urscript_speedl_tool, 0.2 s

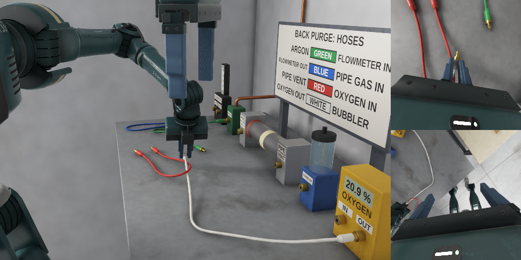R -3 87 485, 0 100 0, -30 0 -95, 110. L -30 390 991, -6 91 42, 99 1 12, 12. Base. Camera 1288, 0 31 95, 100 0 0

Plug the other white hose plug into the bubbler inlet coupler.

speedl(in_tool([0.000, 0.000, 0.000, 0.00, 0.00, 0.00]), a=5) # right
rq_move(0) # right
speedl(in_tool([-0.045, 0.061, -0.138, -0.23, 0.02, 0.48]), a=5) # left
rq_move(255) # left
set_base([0.000, 0.000, 0.00])
